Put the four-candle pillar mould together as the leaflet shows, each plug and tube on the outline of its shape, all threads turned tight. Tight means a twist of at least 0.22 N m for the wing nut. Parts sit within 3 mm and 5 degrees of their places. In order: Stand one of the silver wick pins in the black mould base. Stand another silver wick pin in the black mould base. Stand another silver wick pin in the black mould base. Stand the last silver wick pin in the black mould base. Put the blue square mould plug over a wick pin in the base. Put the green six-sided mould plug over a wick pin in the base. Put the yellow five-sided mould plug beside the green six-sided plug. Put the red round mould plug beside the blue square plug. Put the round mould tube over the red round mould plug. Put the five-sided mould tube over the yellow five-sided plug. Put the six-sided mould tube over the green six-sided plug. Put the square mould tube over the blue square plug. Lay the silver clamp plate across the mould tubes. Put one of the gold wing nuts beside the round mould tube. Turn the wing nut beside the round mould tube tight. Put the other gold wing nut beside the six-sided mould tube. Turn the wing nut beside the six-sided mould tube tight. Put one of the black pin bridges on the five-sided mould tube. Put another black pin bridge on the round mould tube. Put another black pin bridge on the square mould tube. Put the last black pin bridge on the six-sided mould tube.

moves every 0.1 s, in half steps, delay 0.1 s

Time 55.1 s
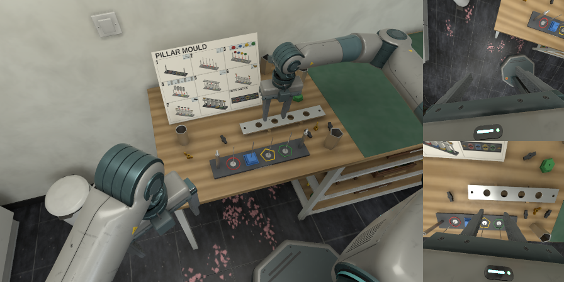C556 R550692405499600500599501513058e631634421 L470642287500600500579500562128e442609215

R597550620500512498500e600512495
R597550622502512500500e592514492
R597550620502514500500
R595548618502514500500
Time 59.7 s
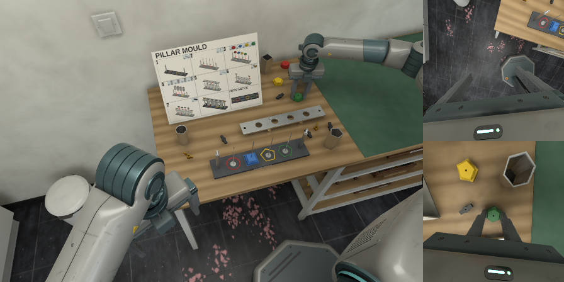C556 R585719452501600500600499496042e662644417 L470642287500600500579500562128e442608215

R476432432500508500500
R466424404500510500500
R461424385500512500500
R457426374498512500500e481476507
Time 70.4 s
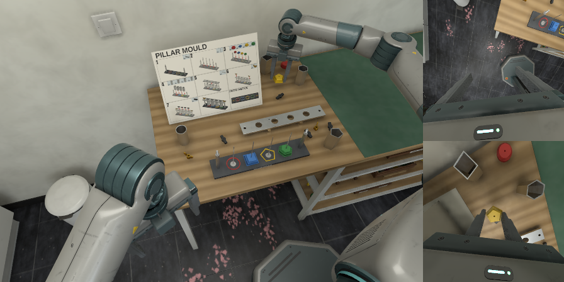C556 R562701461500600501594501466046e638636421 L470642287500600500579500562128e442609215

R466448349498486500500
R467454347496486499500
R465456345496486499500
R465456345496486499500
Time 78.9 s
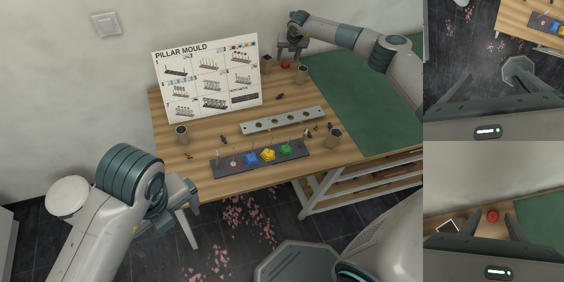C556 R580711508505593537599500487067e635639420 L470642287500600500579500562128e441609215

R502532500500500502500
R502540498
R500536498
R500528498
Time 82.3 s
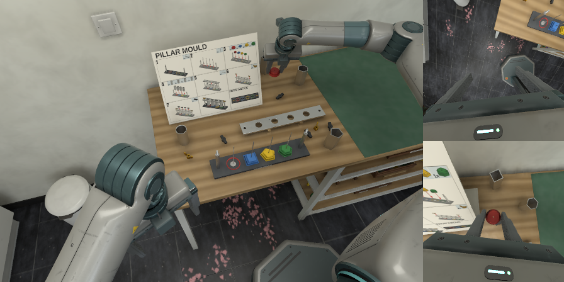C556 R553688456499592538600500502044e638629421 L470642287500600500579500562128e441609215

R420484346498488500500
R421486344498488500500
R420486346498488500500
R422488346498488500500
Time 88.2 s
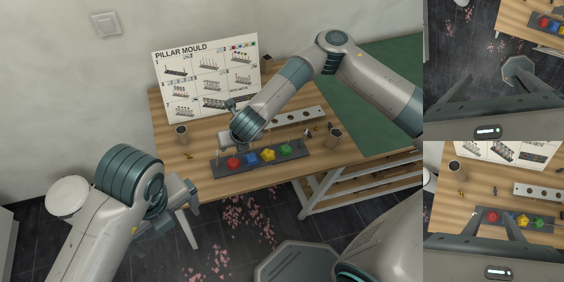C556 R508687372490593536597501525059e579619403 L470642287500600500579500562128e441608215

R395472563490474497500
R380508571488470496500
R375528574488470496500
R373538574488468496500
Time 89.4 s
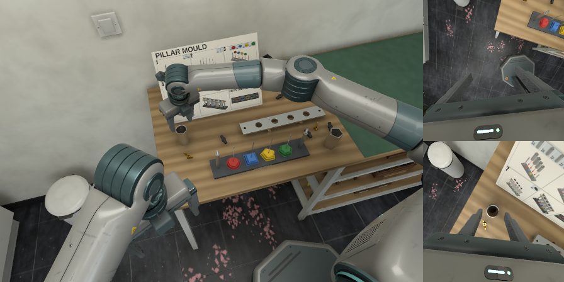C556 R460693399487598516579500561065e554627380 L469642287500600500579500562128e441608215

hold
hold
R504500499
hold
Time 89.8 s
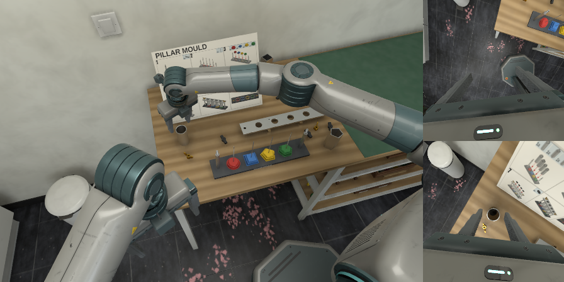C556 R459695399487598517579500561065e554628380 L470642287500600500579500562128e441608215

hold
R506510499
R506524499498498500500
R506540499
R504548501
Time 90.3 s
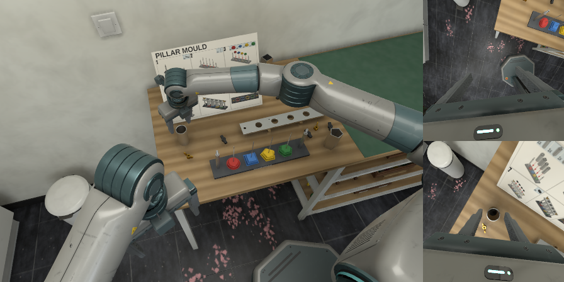C556 R460698399487598516579500561065e554630380 L470642287500600500579500562128e441608215

R504544501
R504534499
R504518499
hold
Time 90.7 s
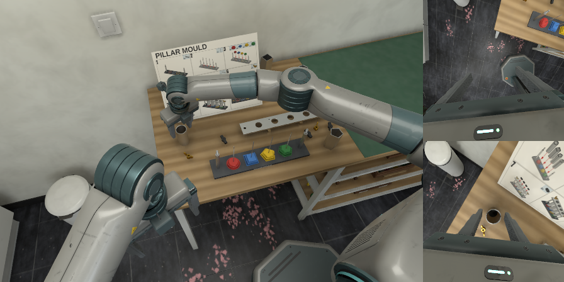C556 R460705399487598516579501562065e554633379 L469642287500600500579500562128e441608215

hold
hold
R504498499500500500460
R504498499500500500460
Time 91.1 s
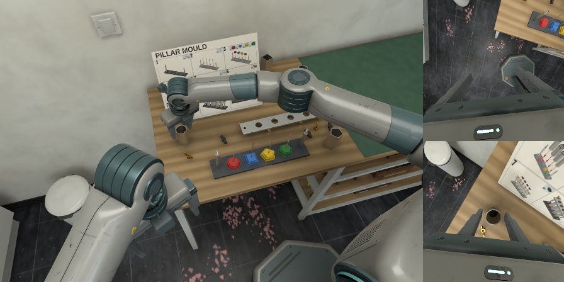C556 R460705399487598516579501562065e554634379 L469642287500600500579500562128e441608215

R504498499500500500460
R504498499500500500490
R504498499500500500490
R504498499500500500490
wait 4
R507484497
R513464494500502500500
R528434486
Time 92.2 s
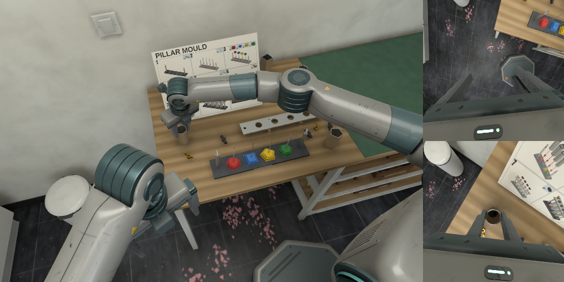C556 R460705399487598516579500562042e554633380 L469642287500600500579500562128e441608215

R549408473500504500500
R573396459500506500500
R593394446500508500500
R607398437498510500500
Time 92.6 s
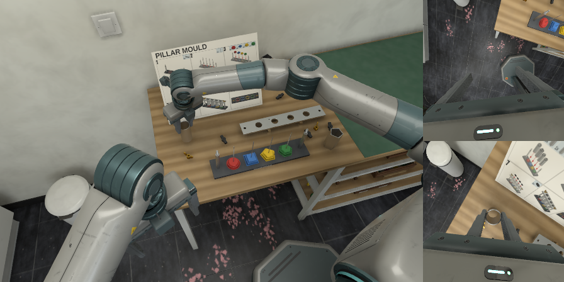C556 R468691395487598517580500560042e564623391 L469642287500600500579500562128e441608215

R611400434498510498500
R613402434498510498500e564448544
R614404432498510498500
R616420433498510498500
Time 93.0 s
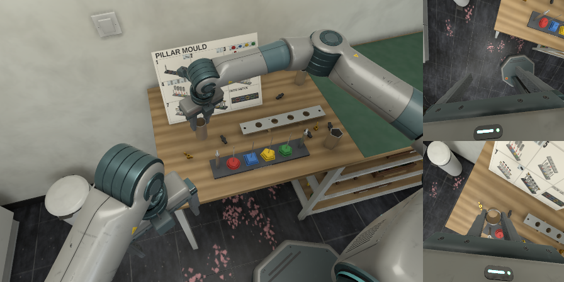C556 R485675384488598518583501555042e576613400 L470642287500600500579500562128e441609215

R616440433498510498500
R604470441498510498500
R589496449
R564512463498506498500
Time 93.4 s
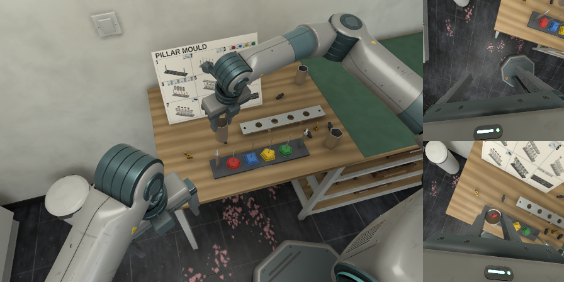C556 R503666374489598518586500551042e584609404 L470642287500600500579500562128e441609215

R542516476
R522512487
R511506494
hold
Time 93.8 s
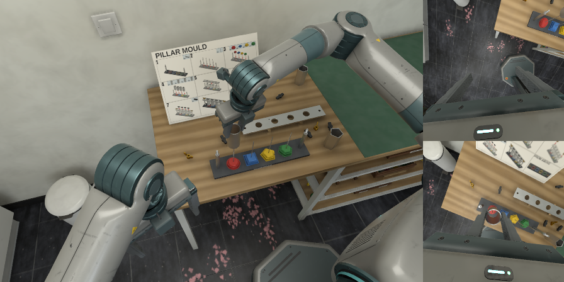C556 R509668371490598518587500549042e586610406 L469642287500600500579500562128e441609215

hold
hold
R504514499
R503536496
R503566496
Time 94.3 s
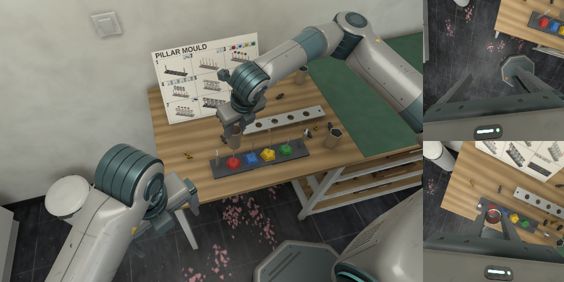C556 R509670370490598518587500549042e586611406 L470642287500600500579500562128e441609215

R502590498
R504606499500500502500
R504610499
R504600499
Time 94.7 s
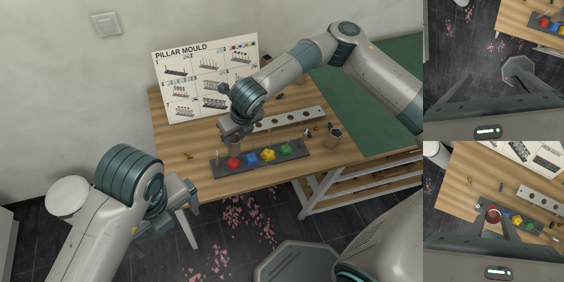C556 R509685370490598518587500549042e586621407 L469642287500600500579500562128e441609215

R504582499
R504558499
R502538498
hold
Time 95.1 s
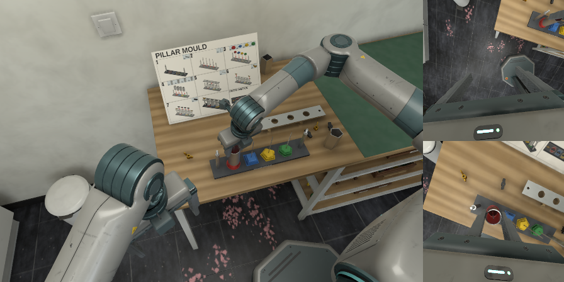C556 R509698370490598518587501549042e586629407 L469642287500600500579500562128e441609215

hold
hold
R504500501500500500515
hold
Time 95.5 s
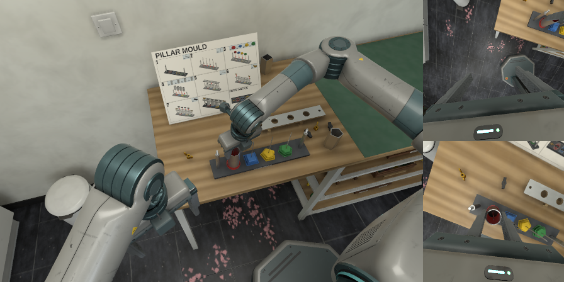C556 R509700370490598518587501549042e586629407 L470642287500600500579500562128e441609215

hold
R502498500
R502496498
R502482498
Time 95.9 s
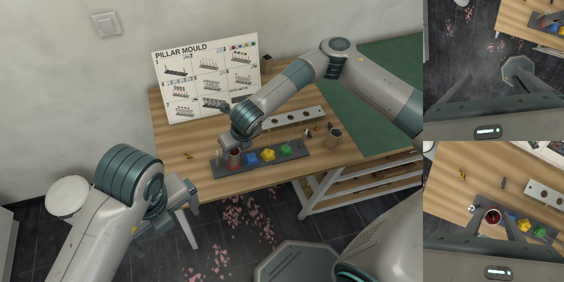C556 R509700370490598518587500549057e586630407 L469642287500600500579500562128e441609215

R504462499
R508426501
R520398503498502500500
R555396510496504499500
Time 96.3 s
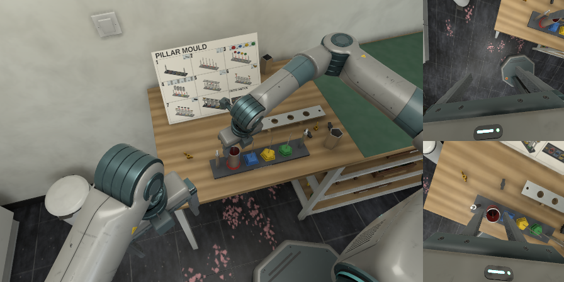C556 R510691370490598517587501549057e587624407 L469642287500600500579500562128e441609215

R597416517494504497503
R632450524493506495500
R654476528493506495500
R662492529491508495500
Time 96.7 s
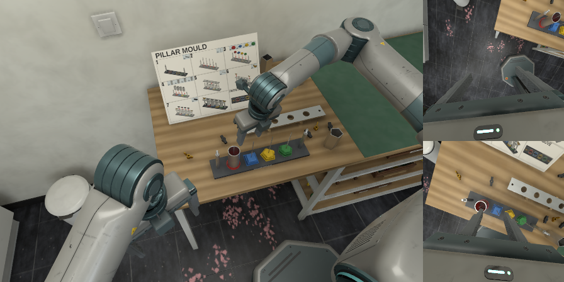C556 R528680374491599514589501546060e602618414 L470642287500600500579500562128e441609215

R663500529491508495500
R666502527491508495500e659508530
R666502527491508495504e663506519
R666502527491508493500e672508512
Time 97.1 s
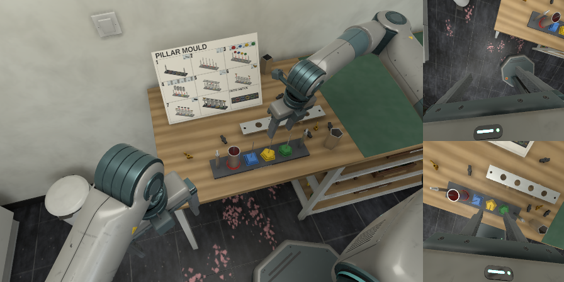C556 R554680379494599510591501542064e628619420 L469642287500600500579500562128e441609215

R665504529489508492500e676514499
R663510529489508494500e684520486
R662520527491508495500e684522472
R652536525491508495500
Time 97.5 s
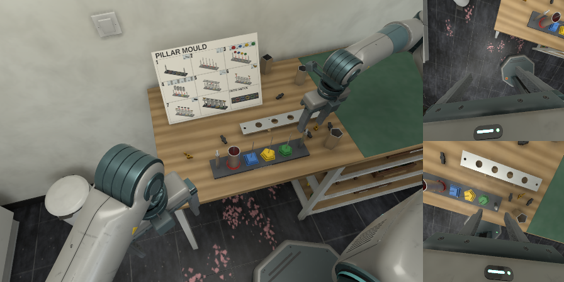C556 R581681384497600505592501538064e658622419 L470642287500600500579500562128e441609215

R638552521493506495503
R613562517493506495500
R587564513
R559552509
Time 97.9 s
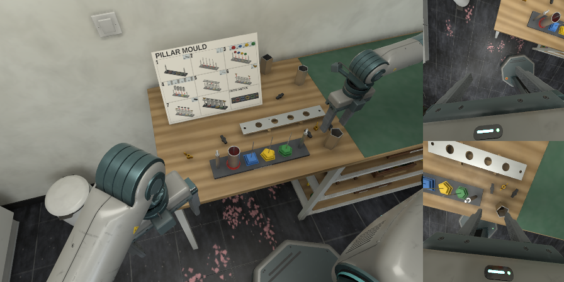C556 R600691388499600500594501535067e682628412 L470642287500600500579500562128e441609215

R536536503
R520520501
hold
hold
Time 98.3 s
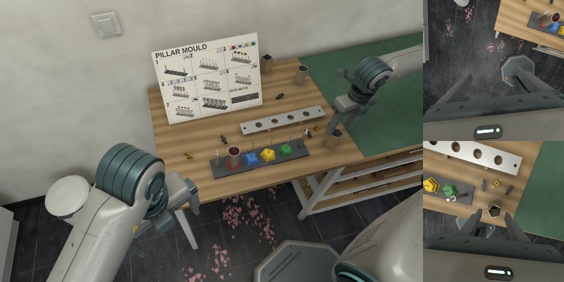C556 R605696389500600500594500535067e687630409 L470642287500600500579500562128e441609215

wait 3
R500498498
R498498498
hold
hold
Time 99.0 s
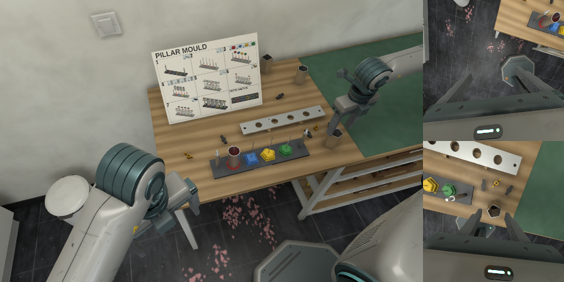C556 R605696389500600500594500535067e687630409 L470642287500600500579500562128e441609215

hold
hold
R500510500498500500500
R502524502
R502540500
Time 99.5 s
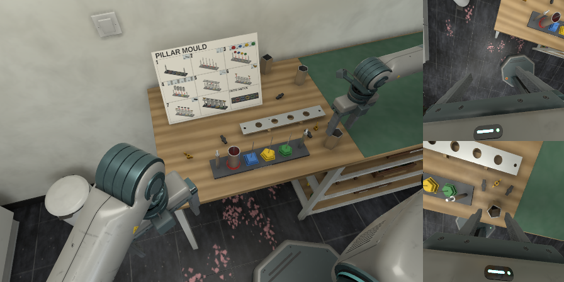C556 R605697389500600500594500535067e687630409 L470642287500600500579500562128e441609215

R502548500
R500544498
R500534498
R500520498
